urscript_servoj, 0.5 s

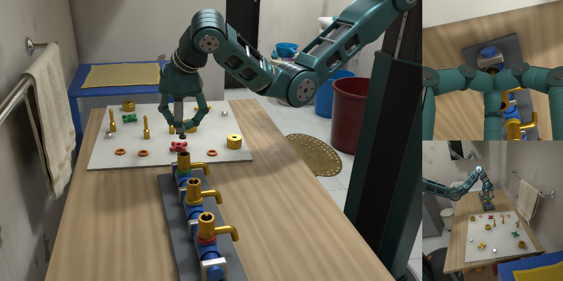R joints 4 49 82 -36 -105 -135, 610 -97 124, 0 -1 -100, -41 91 -1, 1, tips 0 -7 135, 8 5 136, -8 5 136. Torso joints 617. Base. Camera 968 602 504, -47 -75 -46, -85 53 0
servoj([0.0632, 0.8484, 1.4244, -0.6354, -1.8354, -2.3642])
rq_move(253)
set_thumb([0.000, -0.007, 0.135])
set_index([0.008, 0.005, 0.136])
set_middle([-0.008, 0.005, 0.136])
set_torso([0.617])
set_base([0.000, 0.000, 0.0000])

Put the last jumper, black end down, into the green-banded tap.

servoj([-0.0514, 0.9451, 1.2506, -0.6705, -1.8285, -2.2389])
rq_move(255)
set_thumb([0.000, 0.000, 0.129])
set_index([-0.003, -0.002, 0.126])
set_middle([0.003, -0.002, 0.126])
set_base([0.000, 0.000, -0.0001])
